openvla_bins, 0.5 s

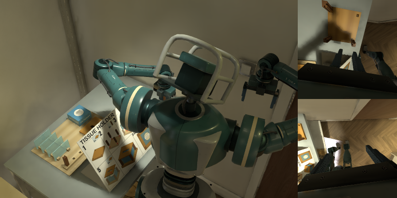R 467 11 1395, 3 72 69, 92 25 -30, 110. L 83 20 1716, 3 72 70, 76 44 -48, 30. Base. Camera 2117, -3 -72 -69

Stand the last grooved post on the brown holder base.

128 128 128 128 128 128 255 48 85 124 129 156 154 70 128 128 128
